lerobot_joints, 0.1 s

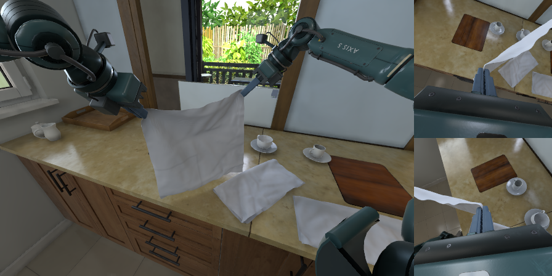R joints 137 65 -120 80 -59 70 -22, 548 -386 387, 52 36 -77, 57 -83 -1, 2. L joints 131 20 -108 95 -75 50 37, 512 -45 383, 51 -43 -75, -64 -76 0, 2. Torso joints 480. Head -25 31. Camera 111 -38 531, 78 -36 -52, -42 -91 0
{"right_j1.pos": 137.2, "right_j2.pos": 65.4, "right_j3.pos": -119.5, "right_j4.pos": 80.2, "right_j5.pos": -59.2, "right_j6.pos": 70.2, "right_j7.pos": -22.4, "right_grip.pos": 1, "left_j1.pos": 131.2, "left_j2.pos": 20.0, "left_j3.pos": -107.7, "left_j4.pos": 95.2, "left_j5.pos": -75.4, "left_j6.pos": 49.9, "left_j7.pos": 37.0, "left_grip.pos": 1, "t1.pos": 479.6, "pan.pos": -25.0, "tilt.pos": 31.0}

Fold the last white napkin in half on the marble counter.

{"right_j1.pos": 136.1, "right_j2.pos": 65.0, "right_j3.pos": -119.5, "right_j4.pos": 79.7, "right_j5.pos": -58.9, "right_j6.pos": 69.8, "right_j7.pos": -23.1, "right_grip.pos": 0, "left_j1.pos": 130.2, "left_j2.pos": 19.8, "left_j3.pos": -108.1, "left_j4.pos": 94.6, "left_j5.pos": -75.9, "left_j6.pos": 49.4, "left_j7.pos": 36.5, "left_grip.pos": 0, "t1.pos": 479.6, "pan.pos": -25.0, "tilt.pos": 31.0}
